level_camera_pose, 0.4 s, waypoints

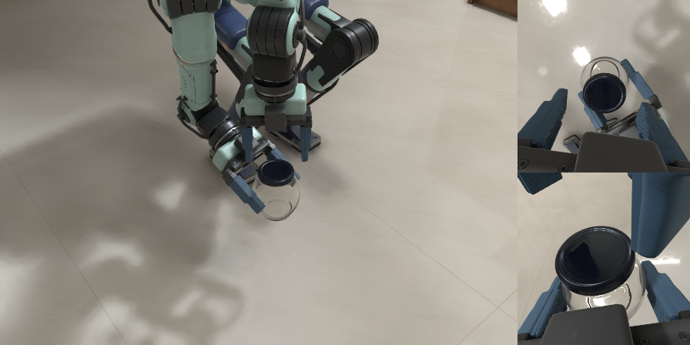R 3 676 701, 64 48 -60, -68 0 -73, 87. L 8 573 691, 0 100 0, -100 0 3, 84. Camera 898, -3 67 74, 100 4 0
R501669425564548440432500427087 L502643423500600500400500503084

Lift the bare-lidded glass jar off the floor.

R501669425565548441433500426078 L502646423500600500400500503075
